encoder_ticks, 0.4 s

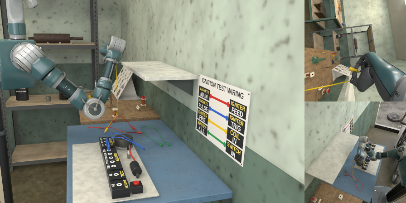R joints 41 18 1 116 88 -91 -67, 500 -49 418, 58 53 -61, -37 85 38, 1, tips 18 35 106, 18 57 108, 6 45 63, -10 43 56, -22 42 51. Torso joints 755. Base. Camera -232 -1448 584, 57 78 -25, 81 -59 2
2518,2258,2058,3367,3049,1009,1288,1,18,35,106,18,57,108,6,45,63,-10,43,56,-22,42,51,755,0,0,2048

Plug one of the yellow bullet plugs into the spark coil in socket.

2683,2291,2075,3333,3105,965,1400,0,20,52,97,22,43,99,6,45,63,-10,43,56,-21,41,51,755,0,0,2048
